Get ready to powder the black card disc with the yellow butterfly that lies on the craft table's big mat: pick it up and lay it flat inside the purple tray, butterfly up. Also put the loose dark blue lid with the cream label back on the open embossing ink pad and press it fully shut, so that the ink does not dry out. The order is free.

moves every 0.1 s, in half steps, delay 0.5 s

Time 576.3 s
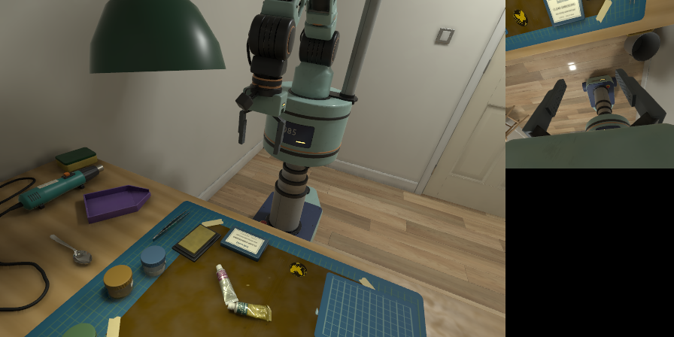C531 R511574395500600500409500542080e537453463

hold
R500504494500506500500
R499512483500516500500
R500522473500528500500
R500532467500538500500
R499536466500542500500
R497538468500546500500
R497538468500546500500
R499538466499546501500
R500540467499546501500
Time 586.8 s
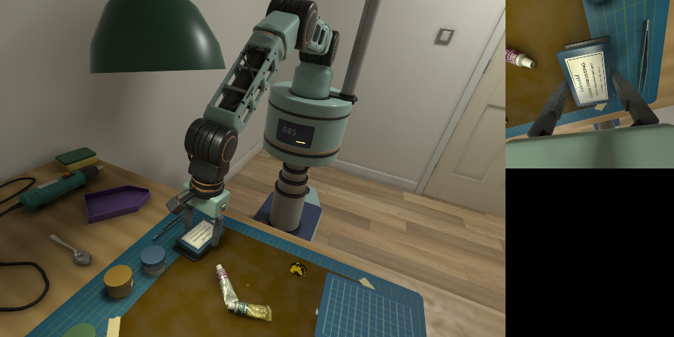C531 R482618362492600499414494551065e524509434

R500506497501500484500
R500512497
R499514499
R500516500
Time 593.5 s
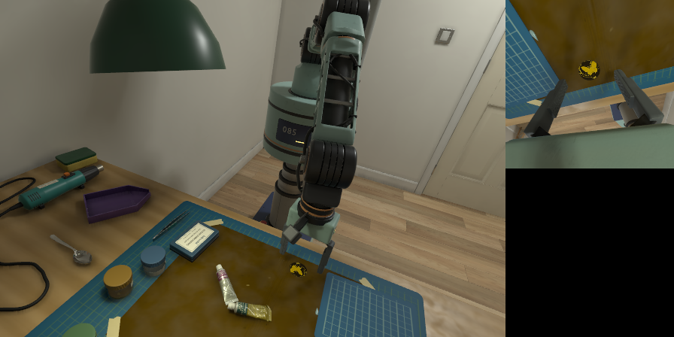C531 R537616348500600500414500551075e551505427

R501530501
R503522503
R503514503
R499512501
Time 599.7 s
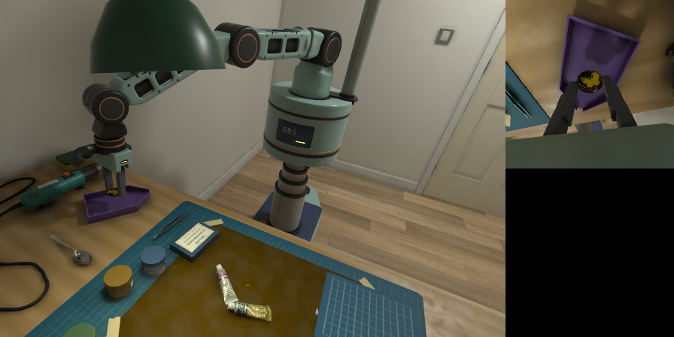C531 R423616390496600494414500551037e490526455

R502518504
R500532506
R502536504
R500532503
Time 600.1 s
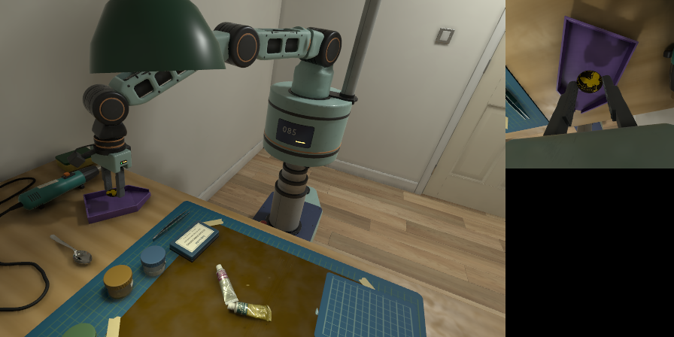C531 R422616390496600494414500551037e490526455

R500526500
R500516500
R500510500
hold
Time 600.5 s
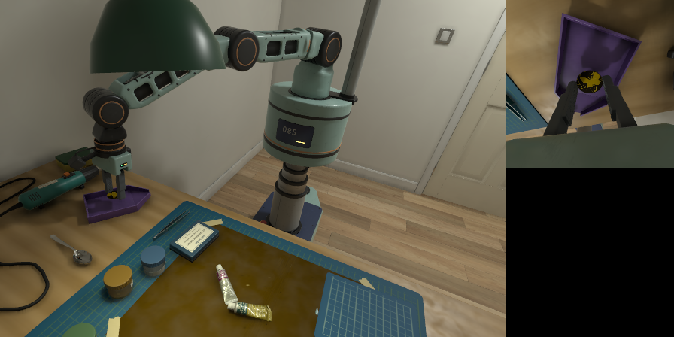C531 R423620391497600494414500551037e490531455

hold
hold
R501498501500500500510
R501498501500500500508
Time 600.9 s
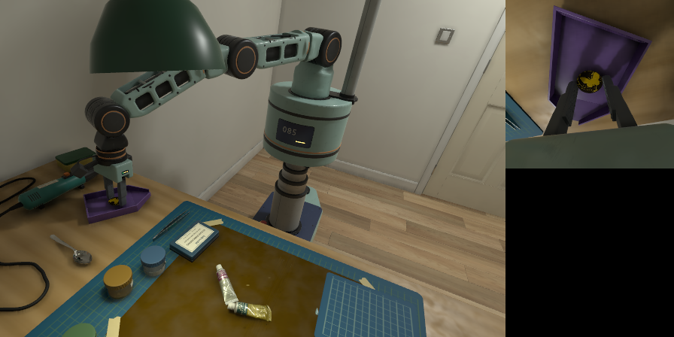C531 R423624391497600494414500551037e490535456

hold
hold
R500500500
hold
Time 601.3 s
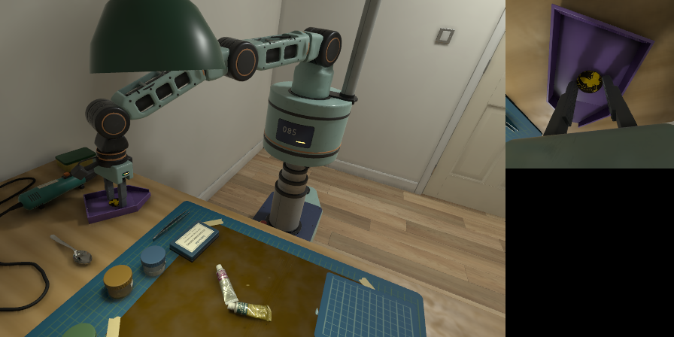C531 R423625391497600494414500551037e490536456

R500502500
R499494501
R500486500
R500468500
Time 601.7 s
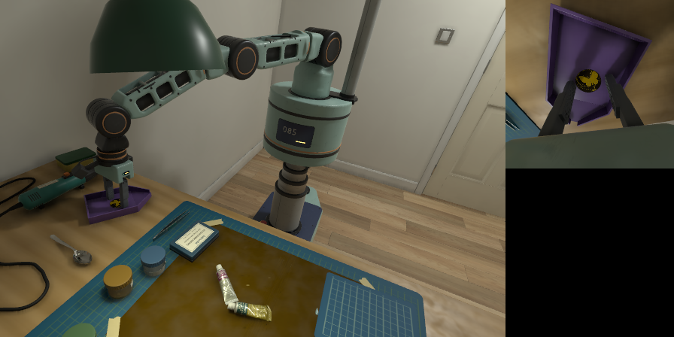C531 R423624391497600494414500551045e490535456

R501450501
R506436505
R513428512
R524428522
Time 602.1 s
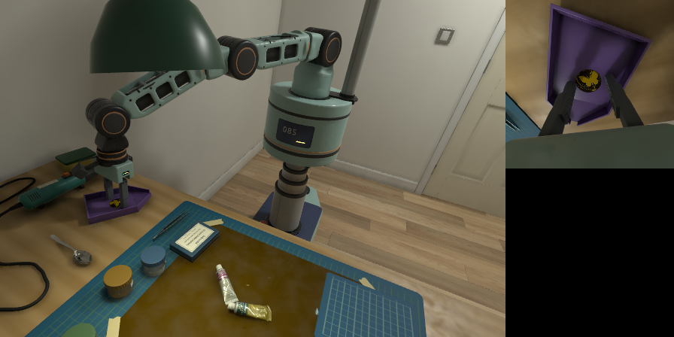C531 R423624391497600495414500551045e490534456

R535432532
R541442541
R544454543
R538468538
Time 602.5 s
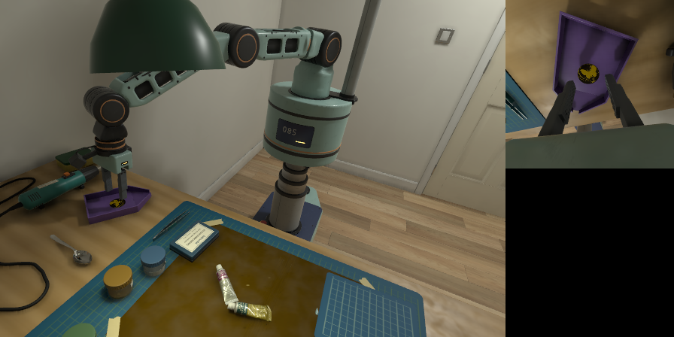C531 R423614392496600494414500551045e490522456

R531478528
R519488518
hold
hold
